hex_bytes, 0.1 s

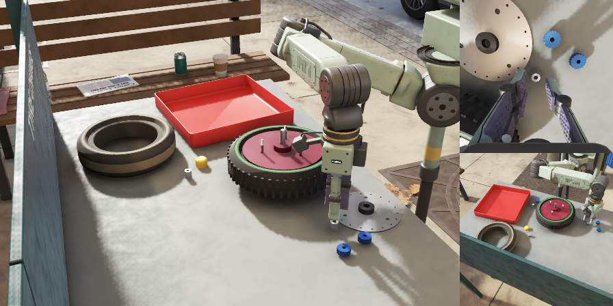R 180 607 859, 0 100 0, -30 0 -96, 28. Camera 1547, -2 49 87, 100 4 0

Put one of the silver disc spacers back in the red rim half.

7FD7FB84D800800800C4C
